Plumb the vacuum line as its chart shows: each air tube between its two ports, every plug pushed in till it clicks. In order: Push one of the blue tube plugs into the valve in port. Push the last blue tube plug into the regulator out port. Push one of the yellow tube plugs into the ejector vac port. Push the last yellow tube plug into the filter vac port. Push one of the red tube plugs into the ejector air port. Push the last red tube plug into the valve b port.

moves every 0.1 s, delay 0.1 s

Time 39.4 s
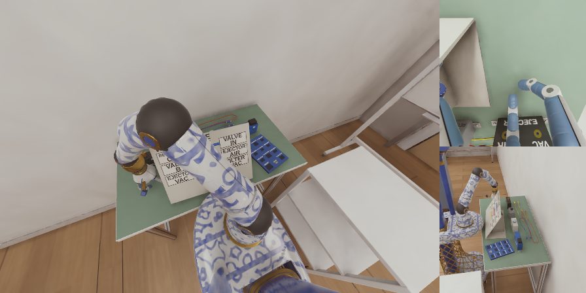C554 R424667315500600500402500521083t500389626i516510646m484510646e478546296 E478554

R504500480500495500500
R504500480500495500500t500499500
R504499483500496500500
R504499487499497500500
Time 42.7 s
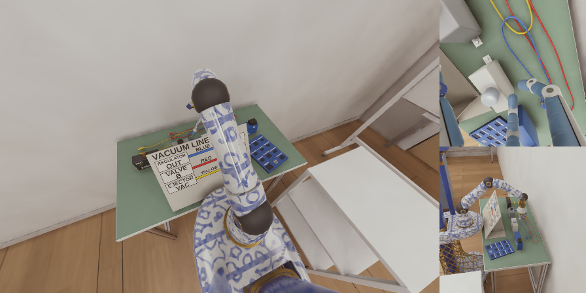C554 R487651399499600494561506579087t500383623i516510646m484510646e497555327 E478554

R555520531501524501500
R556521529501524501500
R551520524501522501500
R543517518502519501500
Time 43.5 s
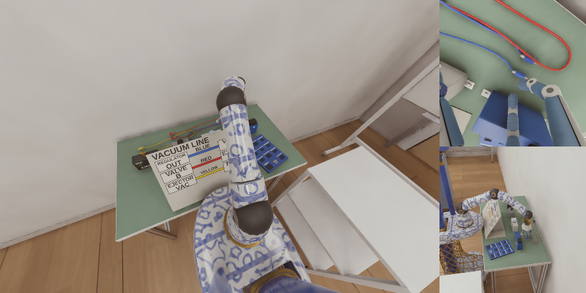C554 R522665417494600497593507537087t500383623i516510646m484510646e512570344 E478554

R500500500
hold
hold
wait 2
R491504502500498500500
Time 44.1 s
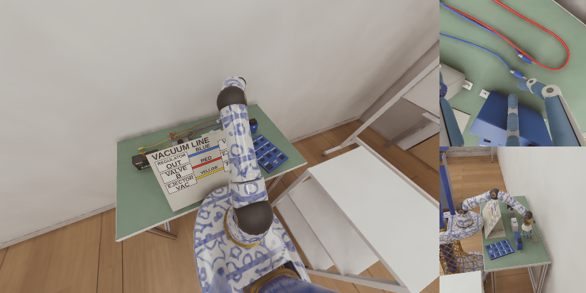C554 R523665417493600498593507537087t500383623i516510646m484510646e513571344 E478554

R484510504499496501500
R485517504499496501500
R491520502500497501500
R496517501
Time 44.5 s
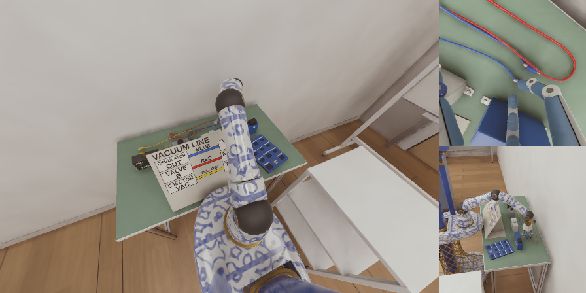C554 R518669418493600496591508540087t500383623i516510646m484510646e511574346 E478554

R498511500
R499505500
hold
R500500500
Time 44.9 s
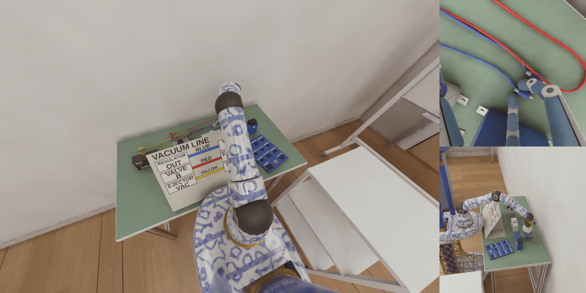C554 R517674418492600497591508541087t500383623i516510646m484510646e511577347 E478554

hold
Ri492495500m508495500
hold
hold
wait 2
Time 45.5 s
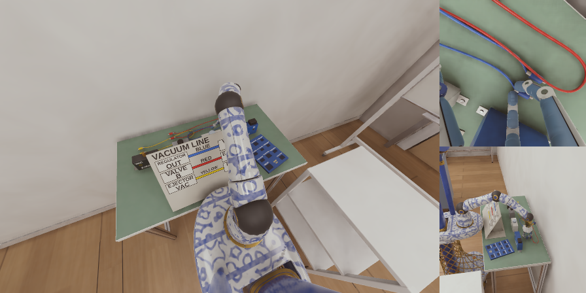C554 R517674419492600497591508541077t500383623i510506647m490506647e511577347 E478554

Ri497498499m503498499
Ri495498499m505498499
Ri494498499m506498499
Ri493499498
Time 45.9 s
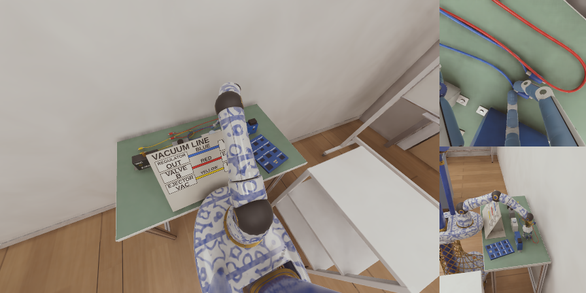C554 R517674419492600497591508541076t500383623i510505647m491505647e511577347 E478554

Ri493499497m506499498
Ri493500496m506500497
hold
hold
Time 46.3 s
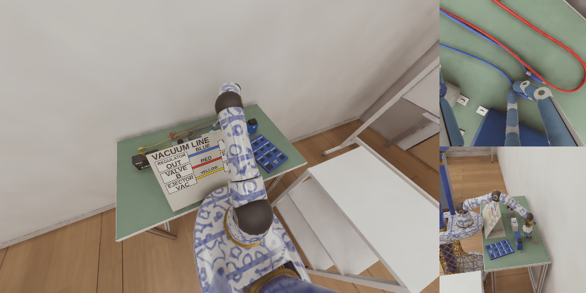C554 R517674419492600497591508541074t500383623i508504647m491504648e511577347 E478554

R500494500t500539524i492496486m509496485
R500488500t500540524
R500490500
R500495500t500517504
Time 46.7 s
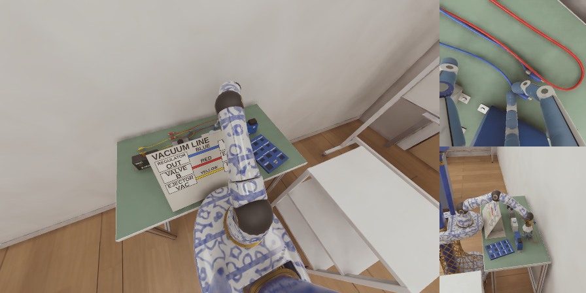C554 R517672419492600497591508541054t500411643i508502640m492502641e511576346 E478554

R500499500t500513500
Rt500514500
Rt500512500m508499495
Rt500504500
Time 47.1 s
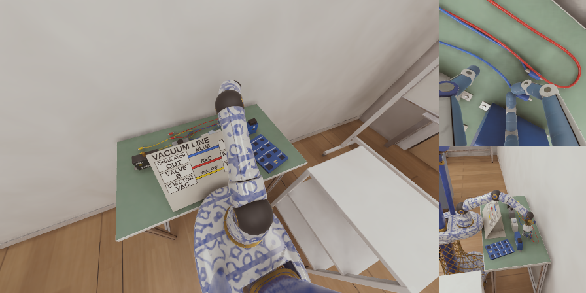C554 R517671419492600497591508541040t500433646i509501638m492501638e511575346 E478554

hold
hold
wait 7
R499487498500498500500
R497473494499495501500
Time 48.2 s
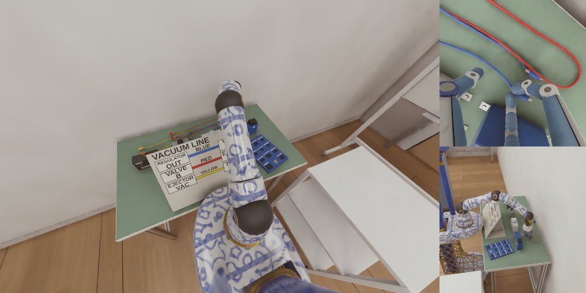C554 R517671418492600497591509542037t500437647i508501638m491501638e511575346 E478554

R494461483498490502500
R492458472497484503500
R493463458497478503500
R497474449498473502500
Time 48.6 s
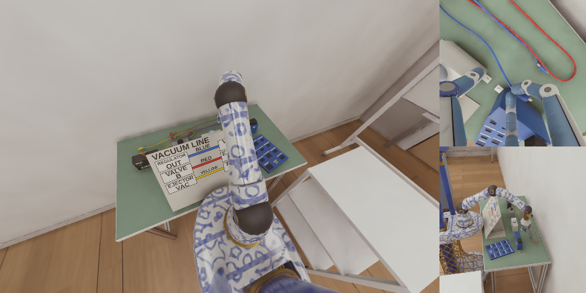C554 R514654410490599493581512557037t500437647i508501638m491501638e511564340 E478554

R504485444499469501500
R513495442499466500500
R525506447500463499500
R533515455501461498500
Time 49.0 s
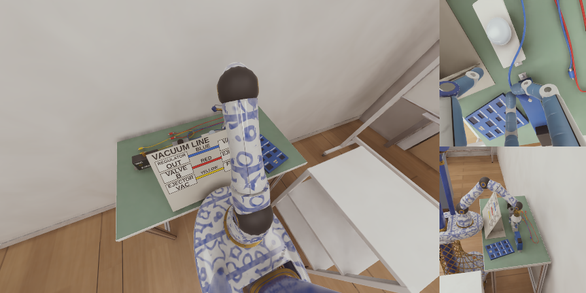C554 R517650387493599490548513587037t500437647i508501638m492501637e513547325 E478554

R532522471502459498500
R525527486504459498500
R517526497505464499500
R510521502505472500500
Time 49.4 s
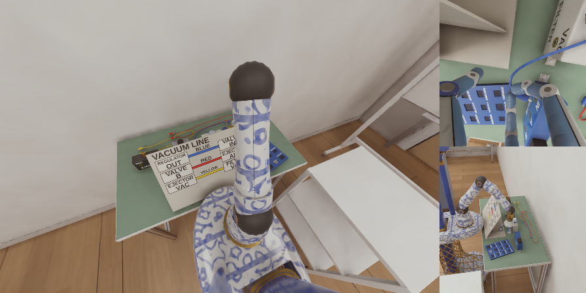C554 R529659377500600493492507599037t500437647i508501637m491501637e519542319 E478554

R506515504504481500500
R504509503502488500500
R502504502501494500500
hold
